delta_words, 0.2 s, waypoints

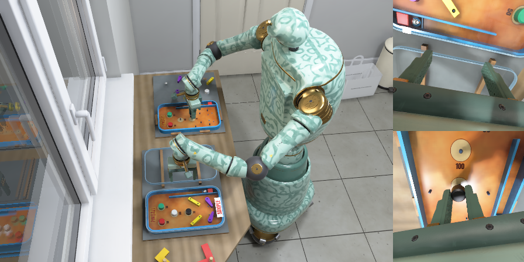R -21 1375 1326, 0 100 -1, -35 1 94, 22. L -57 1335 924, 1 100 0, -100 1 -9, 84. Base. Camera 1425, 0 75 66, 100 0 0

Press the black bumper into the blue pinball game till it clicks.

R down 9 away 1 tipaway 0 close 22 L right 0 B500500500
